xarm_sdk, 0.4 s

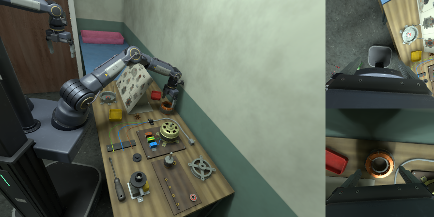R 458 -635 92, -1 0 -100, -79 -62 0, 110. L 375 36 340, 0 0 -100, 0 -100 0, 110. Base. Camera -528 -554 780, 79 -4 -61, 8 -98 18
right.set_servo_cartesian([458.5, -635.4, 92.2, 179.7, 0.2, -51.8])
right.set_gripper_position(850)
left.set_servo_cartesian([375.5, 35.7, 340.2, -179.9, 0.1, 0.0])
left.set_gripper_position(850)
base.move(0.0, 0.0, 0.0)

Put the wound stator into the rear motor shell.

right.set_servo_cartesian([459.8, -637.7, 71.8, 179.7, 0.3, -51.3])
left.set_servo_cartesian([375.5, 35.8, 340.2, -180.0, 0.2, 0.0])
